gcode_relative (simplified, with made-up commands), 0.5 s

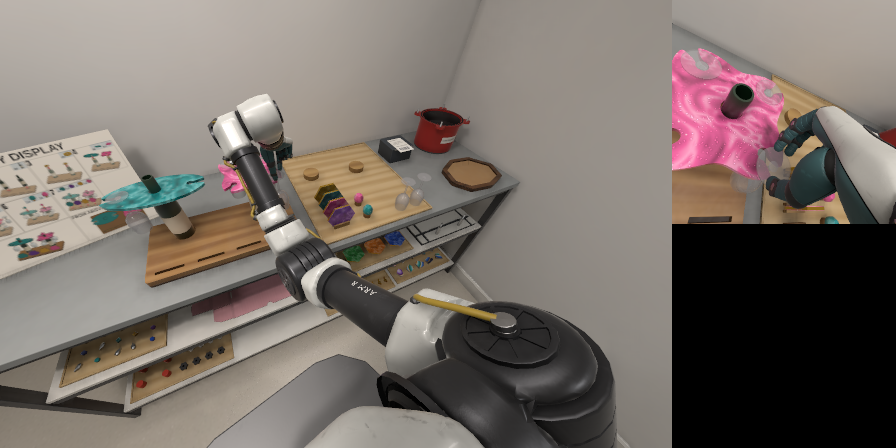R 643 -238 226, 0 0 -100, 86 -50 0, 32, tips 15 22 125, 24 67 126, 6 70 126, -10 43 56, -22 42 51. Base. Head -35 45. Camera 85 -49 622, 54 -40 -74, -57 -82 3

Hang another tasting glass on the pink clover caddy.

G91 G1 X15.3 Y9.8 Z-4.4 A0.0 B0.0 C0.0 S16.7
